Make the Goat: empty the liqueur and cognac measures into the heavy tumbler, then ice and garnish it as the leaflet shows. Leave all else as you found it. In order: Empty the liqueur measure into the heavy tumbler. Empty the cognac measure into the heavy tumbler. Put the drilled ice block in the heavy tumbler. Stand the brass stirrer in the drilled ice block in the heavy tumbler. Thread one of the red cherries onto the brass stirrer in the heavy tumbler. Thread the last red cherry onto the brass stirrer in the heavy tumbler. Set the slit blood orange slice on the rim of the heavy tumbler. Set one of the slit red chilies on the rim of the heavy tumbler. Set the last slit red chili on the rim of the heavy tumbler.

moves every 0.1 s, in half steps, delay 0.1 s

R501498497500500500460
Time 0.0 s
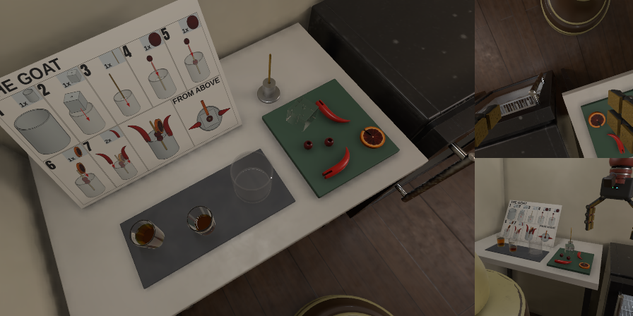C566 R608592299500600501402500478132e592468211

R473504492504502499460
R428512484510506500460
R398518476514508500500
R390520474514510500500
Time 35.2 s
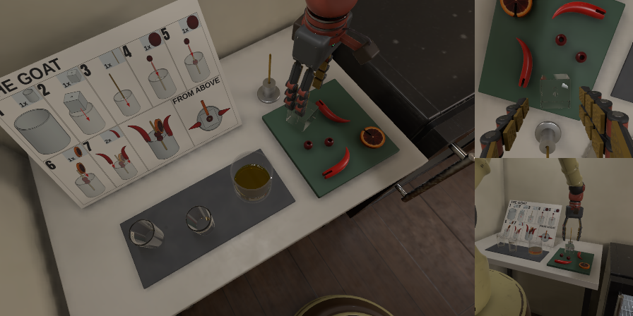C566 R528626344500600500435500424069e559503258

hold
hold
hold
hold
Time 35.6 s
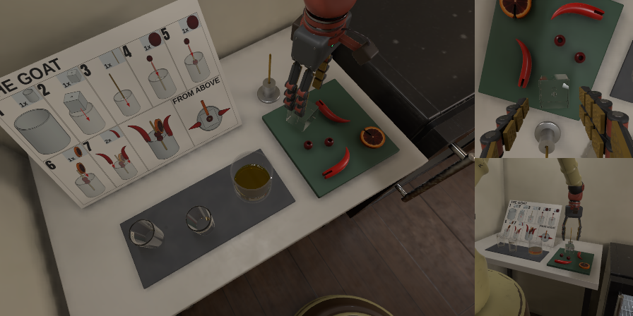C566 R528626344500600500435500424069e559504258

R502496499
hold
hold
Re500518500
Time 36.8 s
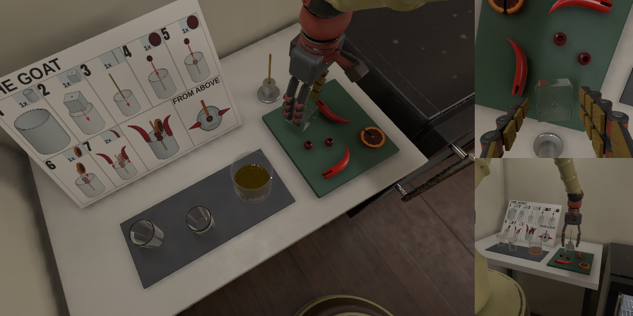C566 R528636344500600500433500426069e558509261

R502494496501500502473
hold
hold
hold
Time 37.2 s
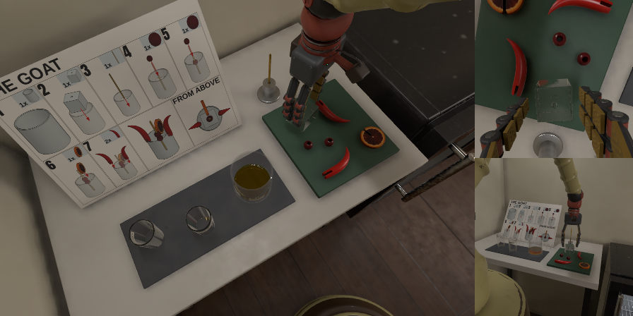C566 R528636344500600500433500426069e558509261

hold
hold
hold
hold
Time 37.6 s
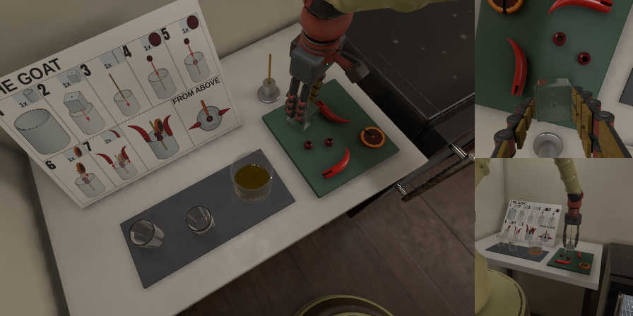C566 R528636344500600500433500426050e558509261

hold
hold
R503496498500500500490
hold
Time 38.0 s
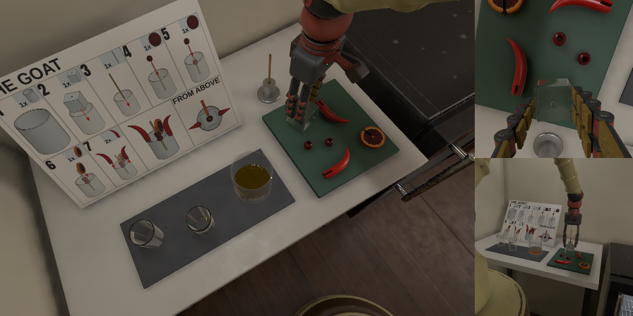C566 R528636344500600500433500426050e558509261

hold
R502496499
hold
hold
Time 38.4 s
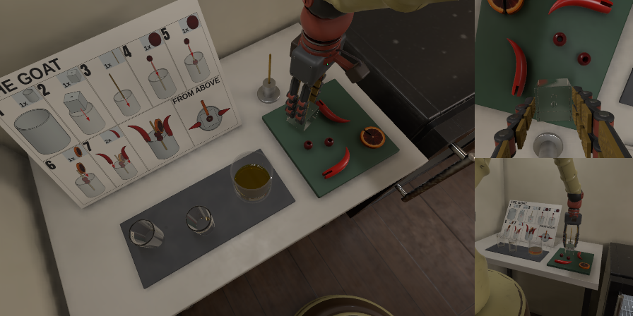C566 R528636344500600500433500426050e558509261

hold
hold
hold
hold
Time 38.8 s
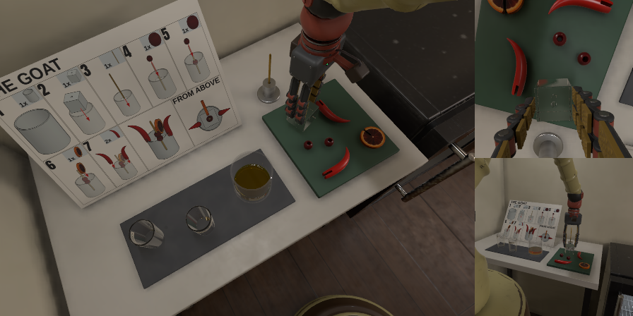C566 R528636344500600500433500426050e558509261

R502496496
hold
hold
hold
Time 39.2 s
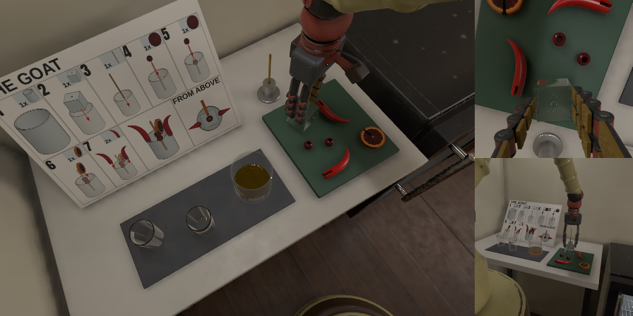C566 R528636343500600500433500426050e558509261

R502470499
R498442494500502500500
R488422479500506500500
R476424458500510500500
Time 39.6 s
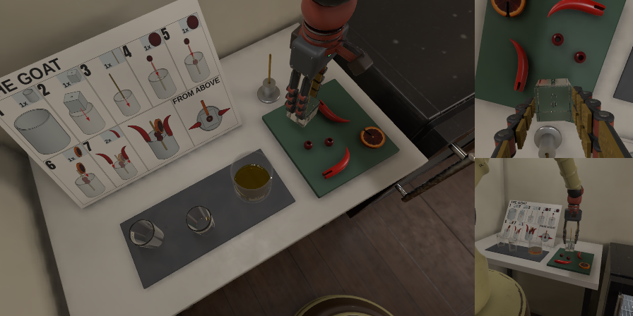C566 R527626342500600500431500427050e559503256

R461428444500514500500
R453436433500516500500
R450448428499516498500
R447456424497516499500
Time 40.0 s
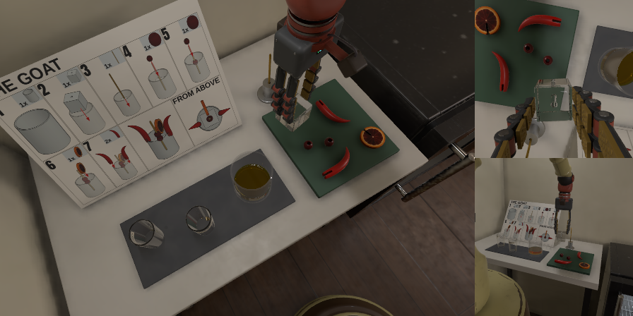C566 R518614330500600501425501434050e557495247

R445462424498518501500
R442470421498518501500
R443484418498516501500
R445500421498516501500
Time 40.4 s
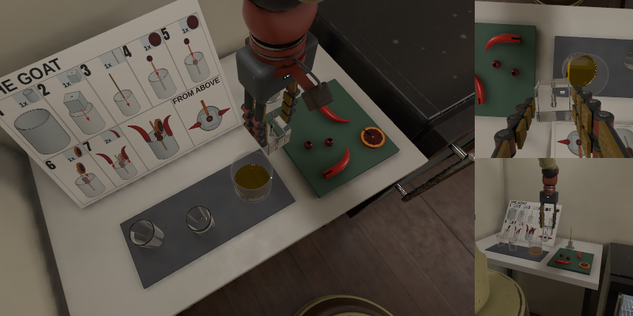C566 R504608311500600501416501445050e554487234

R459514441498512501500
R477524463498508501500
R491516484
Re495516506
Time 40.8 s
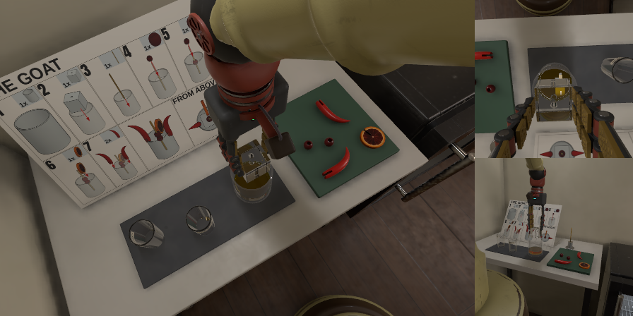C566 R498612303500600500413500451050e551487231

hold
R503496498
R503500498
R503518498
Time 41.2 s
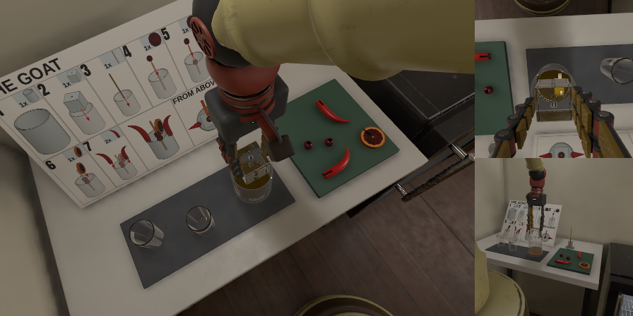C566 R498612302500600500413500451050e551488230

R505536497
R505546497
R503546498
R503536498
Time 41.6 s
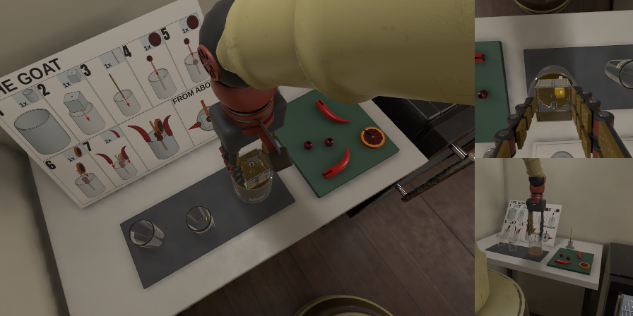C566 R498622302500600500413500451050e549491234

R503522498
R502506499
hold
hold
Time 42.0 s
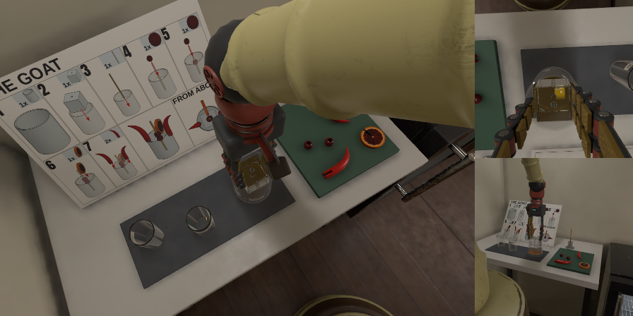C566 R498626302500600500413500451050e548493235

R503498498500500500514
R503498498500500500507
hold
hold
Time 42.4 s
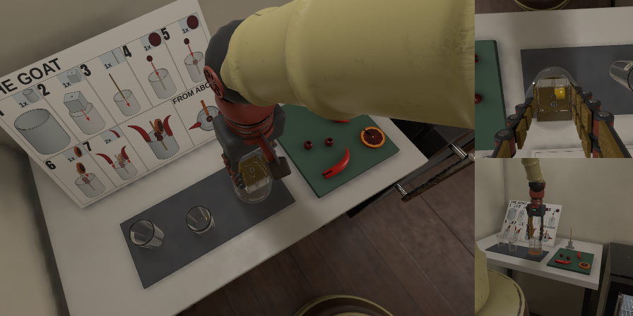C566 R498626302500600500413500451053e548493235

hold
R501496497
hold
hold
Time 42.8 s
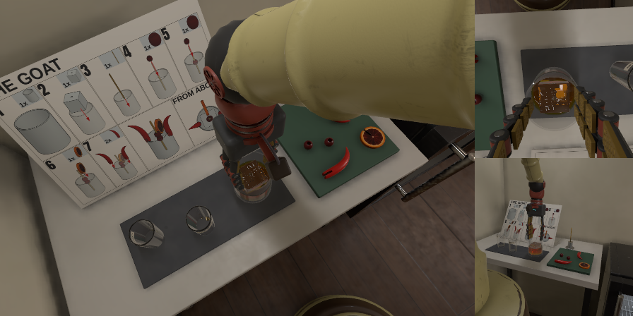C566 R498626302500600500413500451057e548493235

hold
R507466517504500502474
R513440540508500504500
R520448567513500508500
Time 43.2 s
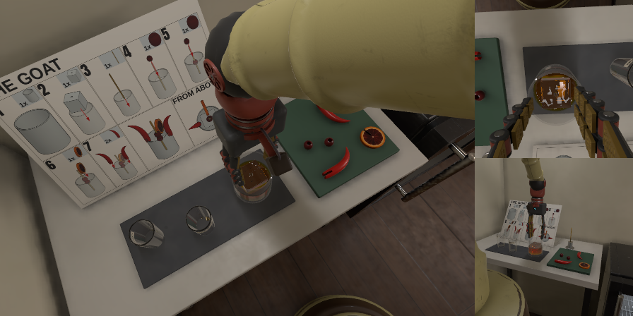C566 R499622305499600502413500451057e549492234

R527478584516500509500
R527494595518500509500
R525492599520500511500
R526490597521500512500
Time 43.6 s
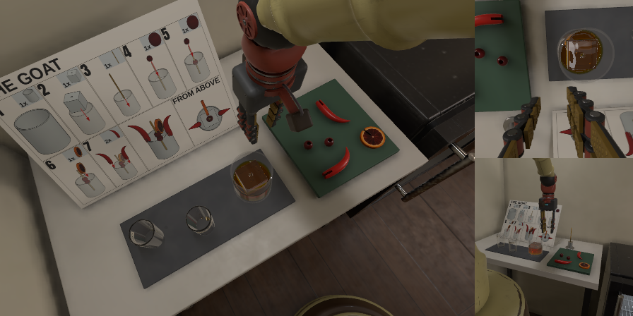C566 R503617323492599513413500451032e553491237

R529490594522500511500
R529490594521500510500
R527490595521500510500
R527490598521500510500
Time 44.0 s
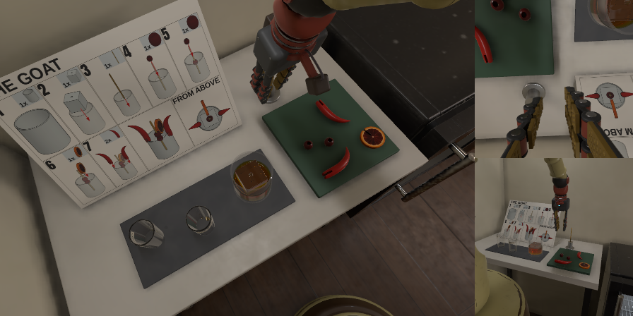C566 R509615347484595528413500451031e558495245

R525490592520500511500
R517494556513500508500
R510496518507500503500
hold
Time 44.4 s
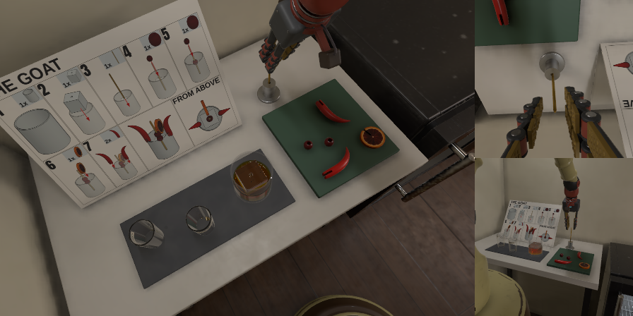C566 R513615360479591536413499451031e560498250

hold
hold
R503498501
R501498502
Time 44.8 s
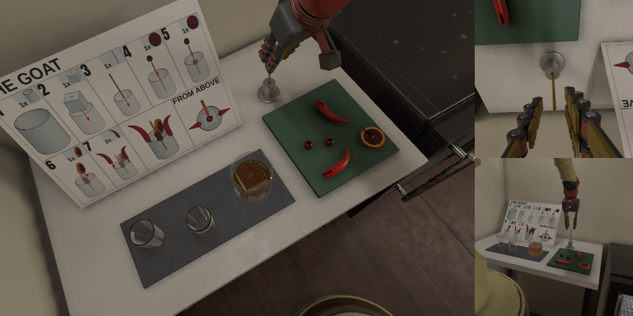C566 R512614360479591537413500451031e560498249

R503498501
hold
hold
hold
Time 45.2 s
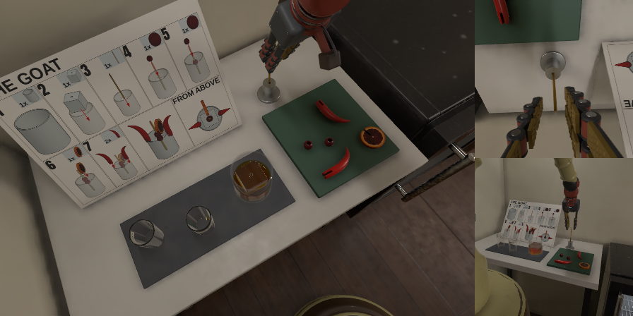C566 R512615360479591537413500451031e560499250

R497516507
R493536515
R491544516
R491538516
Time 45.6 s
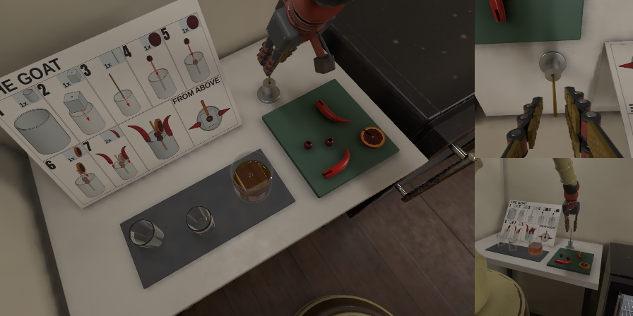C566 R511621363480591536413500451031e558503254

R495534513
R495530511
R499516506
hold
